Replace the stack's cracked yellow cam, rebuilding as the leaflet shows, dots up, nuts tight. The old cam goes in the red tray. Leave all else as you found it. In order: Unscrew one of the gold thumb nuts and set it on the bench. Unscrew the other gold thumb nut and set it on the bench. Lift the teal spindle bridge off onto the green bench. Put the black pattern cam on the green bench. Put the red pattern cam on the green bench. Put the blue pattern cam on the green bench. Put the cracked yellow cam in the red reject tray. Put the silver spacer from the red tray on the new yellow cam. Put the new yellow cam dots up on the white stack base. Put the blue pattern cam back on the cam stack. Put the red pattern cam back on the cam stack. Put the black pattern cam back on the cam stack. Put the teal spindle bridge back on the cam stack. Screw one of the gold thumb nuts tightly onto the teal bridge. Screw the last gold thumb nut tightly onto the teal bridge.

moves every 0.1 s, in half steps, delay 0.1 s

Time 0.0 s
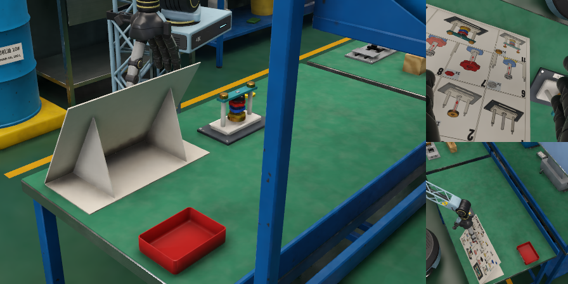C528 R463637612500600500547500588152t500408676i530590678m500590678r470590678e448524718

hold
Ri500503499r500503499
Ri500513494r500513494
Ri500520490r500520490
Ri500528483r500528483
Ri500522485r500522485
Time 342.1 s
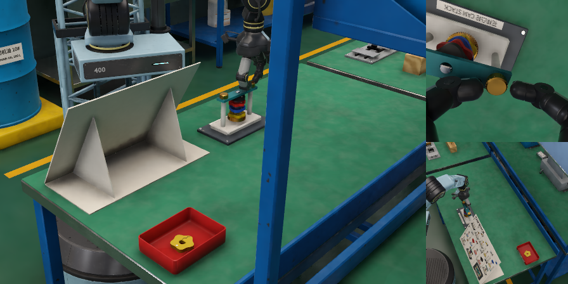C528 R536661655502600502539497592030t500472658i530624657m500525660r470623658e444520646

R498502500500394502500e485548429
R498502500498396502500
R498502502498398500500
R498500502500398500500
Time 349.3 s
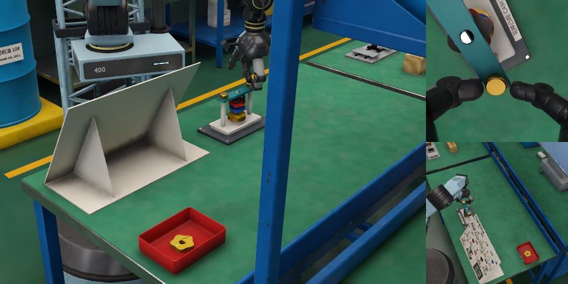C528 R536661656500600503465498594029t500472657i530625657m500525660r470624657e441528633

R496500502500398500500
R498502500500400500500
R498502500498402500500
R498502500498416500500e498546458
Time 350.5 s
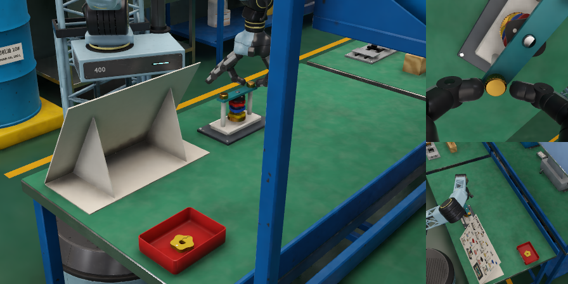C528 R535661656498600500402498519028t500473657i530625657m500524660r470624657e438545615

R500500498500502500500t500500501m500495500
R498500500500502500500t500498500m500495500
R498500500500508500500t500502498i500497502m500494497r500498502
R500500500500540500500t500508496i500493506m500489494r500494505
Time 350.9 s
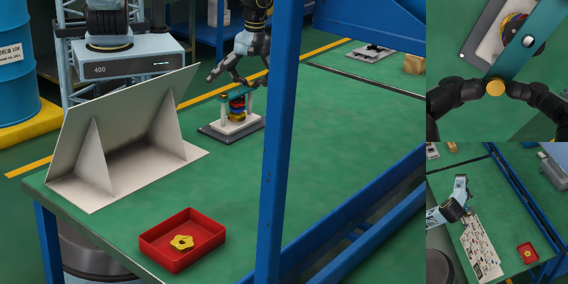C528 R535661656498600500402498520022t500474658i530625657m500519660r470624657e438545616

R502500500500576500500t500512494i500493506m500484491r500493506
R504498500500598500500i500492506r500492506
R502498500502602500500t500512495i500492506m500483492r500492506e506452550
R502498500502602500500i500492506r500492506
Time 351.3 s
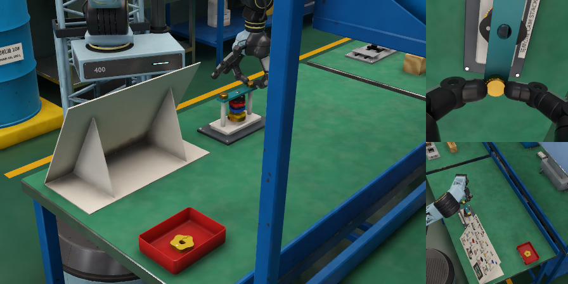C528 R535661656499600501427498568018t500477657i530616664m500518659r470616664e439537623

R502500498502604500500i500492505r500492505
R502500498500604500500i500492505m500482491r500492505
R502500498500606500500i500492505r500492505
R502500498500606500500i500492505r500492505e515458561
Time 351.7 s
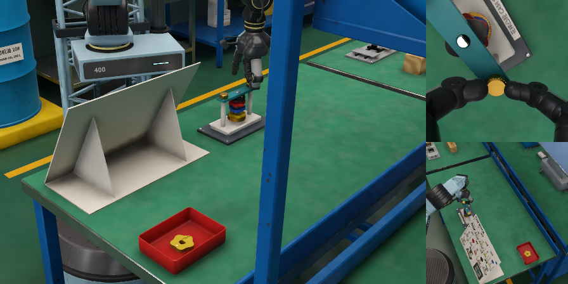C528 R535661656500600503492497600018t500478657i530606670m500519659r470607670e441527635

R502500498500606500500i500492504r500493504
R502500496502604500500
R502500496502602500500
R502500496500602498500i500496501r500498501
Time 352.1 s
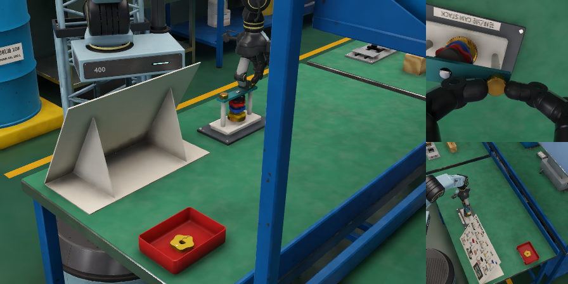C528 R536661655502600502563497578018t500478657i530598675m500519659r470599675e445519648

R500500496500602500500
R500500496500600500500
R500500496502598500500
R500500496500598500500e514488539
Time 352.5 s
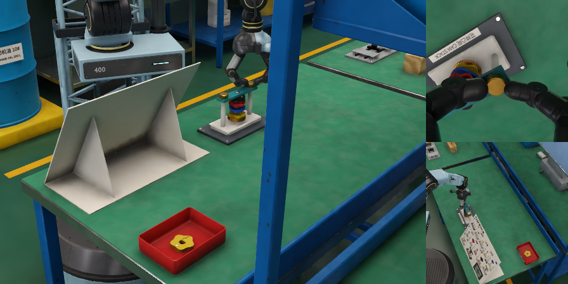C528 R535661655504600501599496517018t500478657i530594676m500518659r470598675e448514660

R498500496500598500500
R498500496500596500500
R498500498502596500500
R498502498502596500500
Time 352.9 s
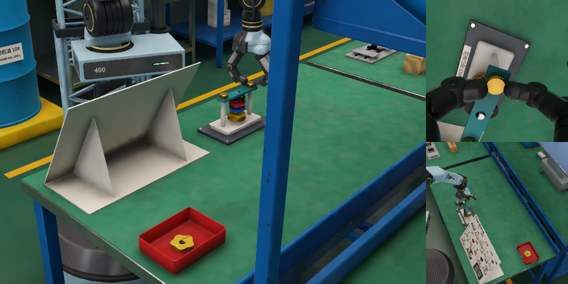C528 R535661655503600498586496450018t500477658i530594676m500518659r470598675e451511668

R498502500502594500500
R500502502500594500500
R500502502500594500500
R502504502500590500500
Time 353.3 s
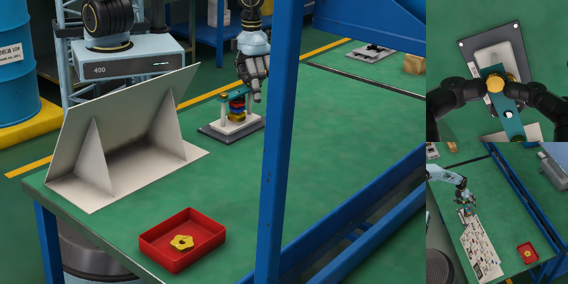C528 R534661655502600498536497407017t500477658i530594676m500517659r470598675e454509675

R502504500500558502500
R502506500500524502500
hold
hold
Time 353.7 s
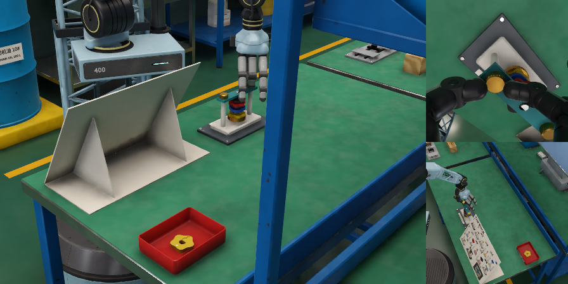C528 R534660655501600497502497400018t500477658i530594676m500517659r470598675e456509679

R502506500500514500500
R502506500500526500500
R502506500500522500500
hold
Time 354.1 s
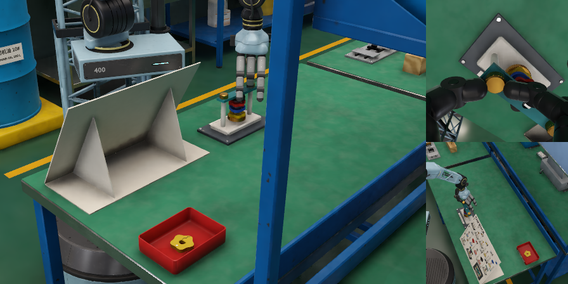C528 R534660655501600497491497400018t500477658i530594676m500518659r470598675e456509680

hold
Rt500509496m500487494r500499500
Rt500503498m500495498
Rt500499500m500500501r500501500
Rm500501500r500501500
R500504500t500499500m500502500
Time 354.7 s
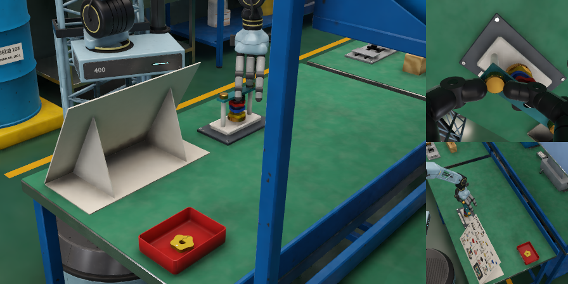C528 R534660655501600497489497401018t500476657i530594676m500517659r470598675e456509680

R500500500t500499500
R500488500t500496500i500504498m500505500r500503498
R498474502t500492501i500512494m500508501r500511494
R484456509t500490501i500516491m500511501r500515491
R471444517t500490501i500521488m500512500r500515490
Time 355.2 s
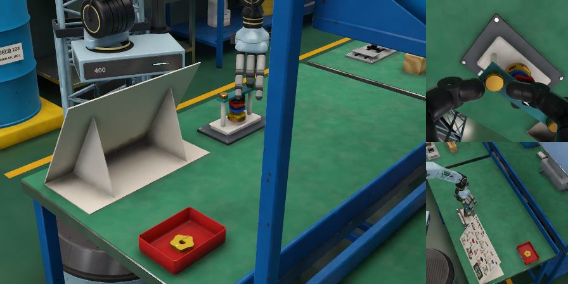C528 R535658655501600497489497401026t500472657i530598674m500522660r470602674e454508681

R455436526500502500500i500514491m500509500r500511492
R441438530t500497500i500511492r500511491
R433442533502502502500i500508494r500509493
R429446533
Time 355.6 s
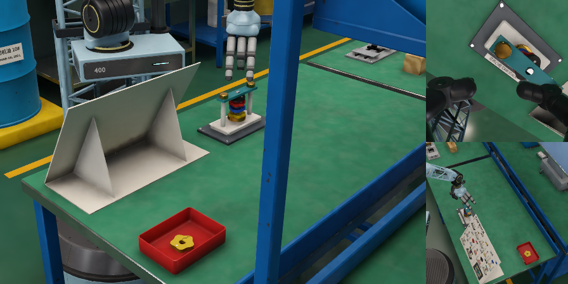C528 R526646659502600497488497401047t500464658i530618662m500534660r470618663e442503692

R427448533502498502500i500504497r500503497
R431452531
R455470520500496502500r500501499
R482490507
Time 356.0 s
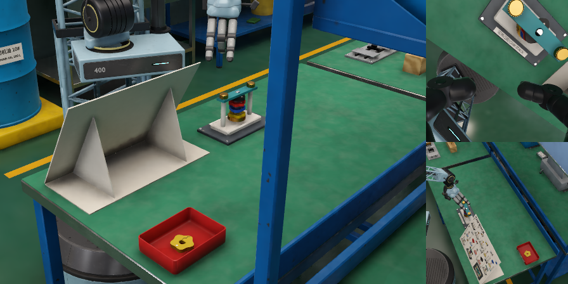C528 R512635666502600497488497401048t500463658i530625657m500534660r470623658e425499708

hold
hold
R500498500
hold
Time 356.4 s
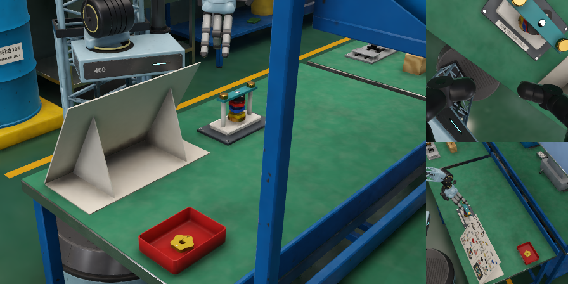C528 R510634667501600497490497401048t500463658i530625657m500534660r470625657e423499711

hold
hold
hold
hold
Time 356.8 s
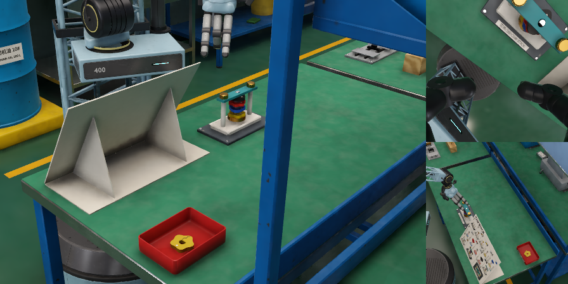C528 R510634667501600497490497401048t500463658i530625657m500534660r470625657e424499711

hold
hold
hold
hold
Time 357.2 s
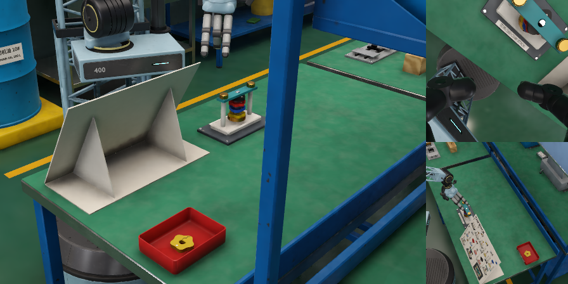C528 R510634667501600497490497401048t500463658i530625657m500534660r470625657e424499711

hold
